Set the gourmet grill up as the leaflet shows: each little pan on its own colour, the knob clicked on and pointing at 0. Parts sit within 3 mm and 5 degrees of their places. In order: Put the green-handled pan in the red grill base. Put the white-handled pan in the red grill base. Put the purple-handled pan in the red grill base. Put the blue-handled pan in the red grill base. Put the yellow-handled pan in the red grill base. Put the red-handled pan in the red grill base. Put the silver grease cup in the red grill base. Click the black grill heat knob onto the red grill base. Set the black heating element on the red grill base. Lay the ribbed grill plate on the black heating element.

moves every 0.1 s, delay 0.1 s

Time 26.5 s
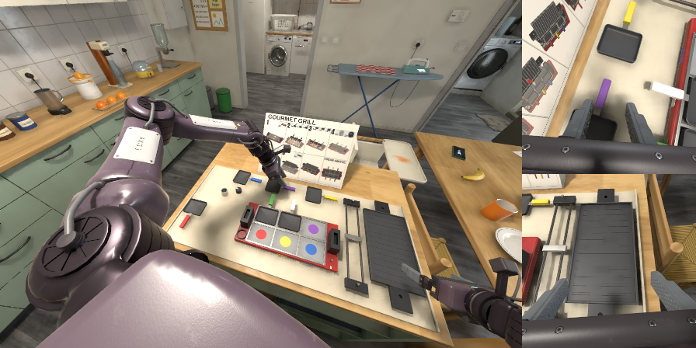C546 R612634285513577563598500480110e602592166 L524648380553585493488500401044e435553340 E537546

L502518507500510497500
L503522502500503499500
L502513499
hold
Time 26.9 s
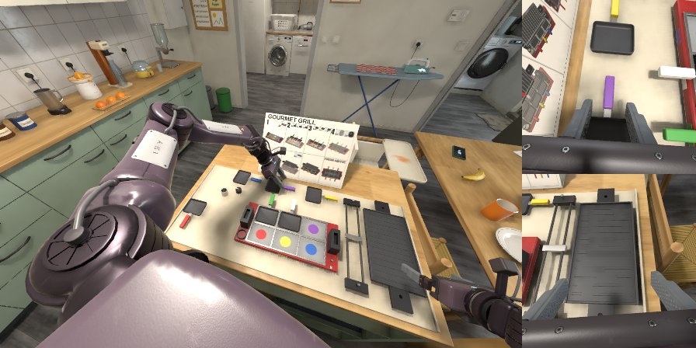C547 R611634285513577563598500480110e602592166 L525655383556581483470500405044e443557341 E537546

L500499499
hold
L501501499
L505506498
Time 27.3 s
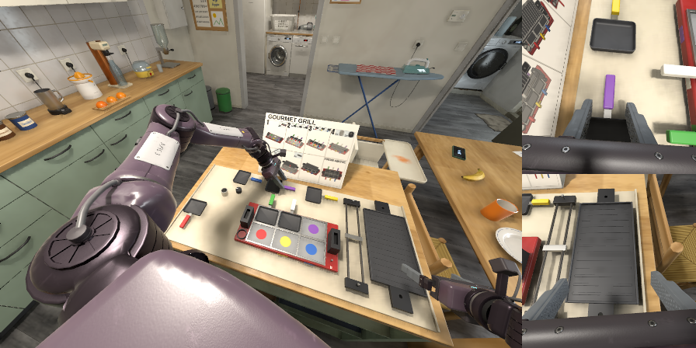C546 R612634285513577563598500480110e602592166 L525657383556581483471500404044e444558341 E537546

L509512496500500500460
L510515495500500500460
L509513496500500500460
L506507498
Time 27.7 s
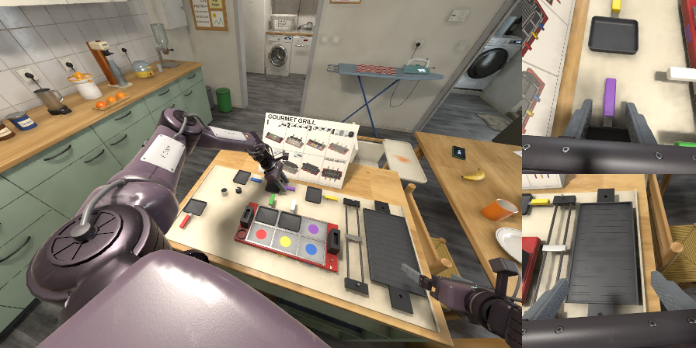C547 R612634285513577563598500480110e602592166 L528661382556581483470500404044e448562342 E537546

hold
L499499499500500500469
hold
hold
